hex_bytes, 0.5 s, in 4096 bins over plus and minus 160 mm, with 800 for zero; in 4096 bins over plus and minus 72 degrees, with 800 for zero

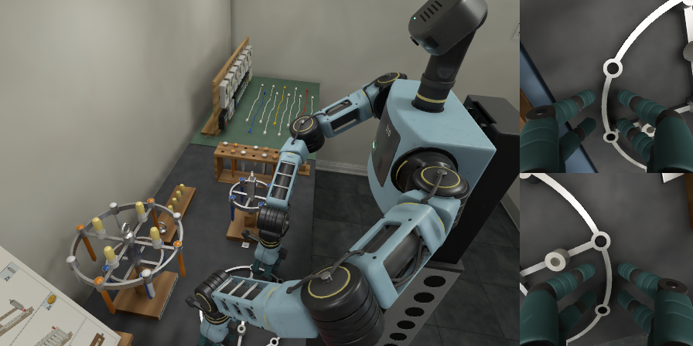R 58 822 576, 0 100 0, 50 0 86, 24, tips 18 -20 131, 19 20 131, -19 20 131, -19 -20 131. L -65 822 366, 0 100 0, 50 0 86, 23, tips 19 20 131, 19 -20 131, -19 -20 131, -19 20 131. Base. Camera 854, 3 61 79, 100 -4 0

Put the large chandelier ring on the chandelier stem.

7FE7FF875800800800CDF8008118008007E08008007E080080081C8007FA80987D800800800CF98007D27FA8008227FF8008277FA8007E37FA800800800
